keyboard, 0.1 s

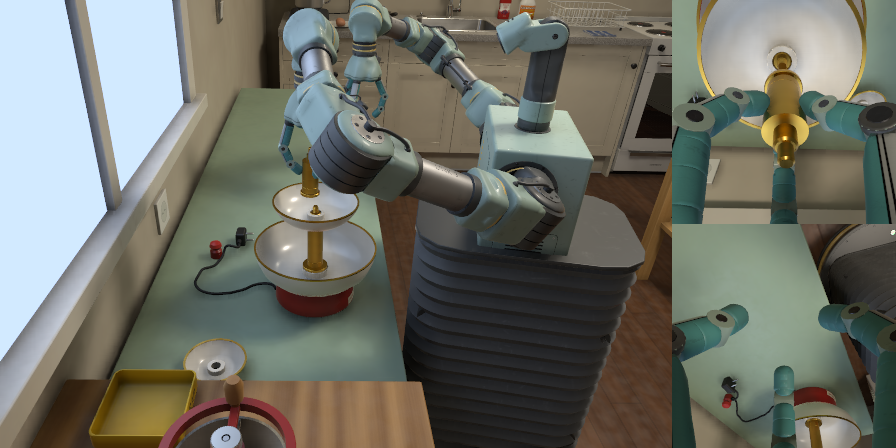R 80 468 1410, 0 100 0, 58 0 -82, 59, tips 0 -38 146, 32 19 146, -33 19 146. L -36 430 961, 0 100 -1, 57 -1 -82, 26, tips 0 21 146, 18 -10 146, -18 -10 146. Base. Camera 733, 1 50 87, 100 -3 0

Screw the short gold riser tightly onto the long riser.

R> x1 L> d1 f3 x15
